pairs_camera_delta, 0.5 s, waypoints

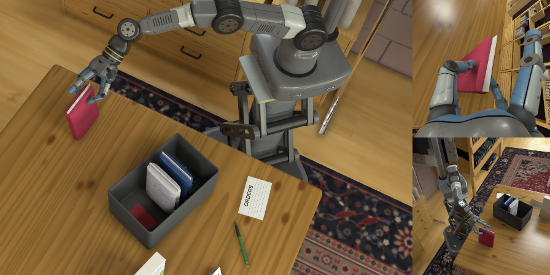R -348 -120 1698, -59 80 13, -76 -60 26, 30, tips 0 -22 123, 86 0 116, 0 21 123, -87 0 116. Camera 2554, 11 -49 -87

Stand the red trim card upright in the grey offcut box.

position x=+52 y=+0 z=+0 rotation rx=+1.4 ry=-7.2 rz=-13.5 grip=-15 thumb thumb_x=+0 thumb_y=+22 thumb_z=-12 index index_x=-9 index_y=+0 index_z=+5 middle middle_x=+0 middle_y=-30 middle_z=-19 ring ring_x=+5 ring_y=+0 ring_z=+3
